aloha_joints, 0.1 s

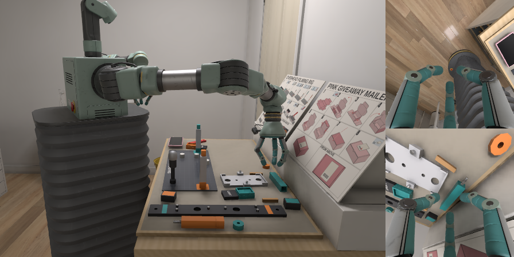R joints 100 48 -119 73 -117 100 -159, 534 -455 86, -13 -22 -97, 88 -48 -1, 45, tips 0 -31 147, 27 16 146, -26 15 146. L joints 115 75 -105 128 -117 114 -29, 354 358 202, 0 0 -100, 72 -69 0, 32, tips 0 24 147, 21 -12 146, -21 -12 147. Torso joints 426. Base. Camera -219 -1090 455, 52 82 -25, 85 -53 1
[2.016, 1.301, -1.835, 2.230, -2.041, 1.991, -0.498, 0.23, 0.000, 0.024, 0.147, 0.021, -0.012, 0.146, -0.021, -0.012, 0.147, 1.740, 0.834, -2.084, 1.269, -2.035, 1.741, -2.771, 0.32, 0.000, -0.031, 0.147, 0.027, 0.016, 0.146, -0.026, 0.015, 0.146, 0.426, 0.000, 0.000, 0.000]

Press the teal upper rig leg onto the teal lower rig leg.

[2.016, 1.301, -1.835, 2.230, -2.041, 1.992, -0.499, 0.23, 0.000, 0.024, 0.147, 0.021, -0.012, 0.146, -0.021, -0.012, 0.147, 1.686, 0.845, -2.031, 1.179, -1.984, 1.657, -2.830, 0.32, 0.000, -0.031, 0.147, 0.026, 0.016, 0.146, -0.027, 0.016, 0.146, 0.426, 0.000, 0.000, 0.000]
